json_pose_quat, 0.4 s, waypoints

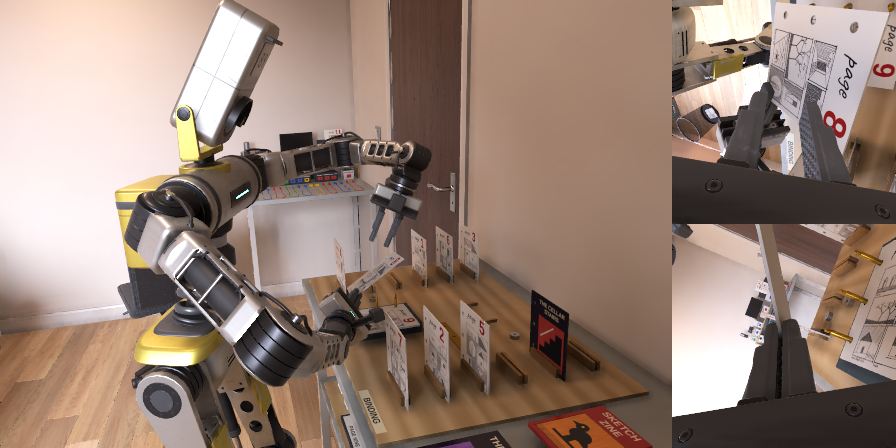R 325 88 136, 11 99 6, 58 -2 -82, 1. L 380 163 248, -39 -20 -90, 91 6 -41, 26. Base. Camera 470 -940 604, -17 95 -27, 99 16 -5
{"right": {"position": [0.325, 0.088, 0.136], "rotation": [0.679, -0.665, -0.170, -0.259], "gripper": 0.001}, "left": {"position": [0.380, 0.163, 0.248], "rotation": [0.080, -0.653, -0.723, 0.212], "gripper": 0.026}, "base": [0.000, 0.000, 0.000]}

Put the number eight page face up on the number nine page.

{"right": {"position": [0.332, 0.090, 0.126], "rotation": [0.672, -0.721, -0.077, -0.151], "gripper": 0.000}, "left": {"position": [0.356, 0.193, 0.210], "rotation": [0.025, -0.653, -0.733, 0.188]}}
